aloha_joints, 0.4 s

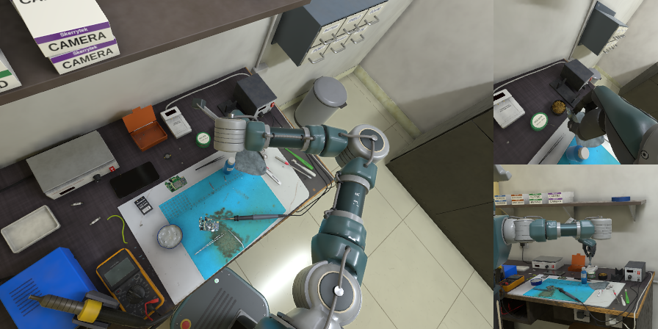R joints 80 82 -85 120 50 -100 128, 450 -426 164, 20 1 -98, 3 -100 0, 4, tips 15 34 124, 16 61 126, 6 45 62, -10 43 56, -22 42 51. Torso joints 632. Camera 290 -48 848, 5 -44 -90, -79 -57 23
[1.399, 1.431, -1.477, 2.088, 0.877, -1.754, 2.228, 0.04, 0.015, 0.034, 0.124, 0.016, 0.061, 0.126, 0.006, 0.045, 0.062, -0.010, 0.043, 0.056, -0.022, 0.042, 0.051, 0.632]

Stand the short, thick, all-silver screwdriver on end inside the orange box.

[1.444, 1.287, -1.612, 2.048, 0.665, -1.588, 2.510, 0.00, 0.016, 0.044, 0.121, 0.016, 0.052, 0.123, 0.006, 0.045, 0.063, -0.010, 0.043, 0.057, -0.021, 0.041, 0.052, 0.636]
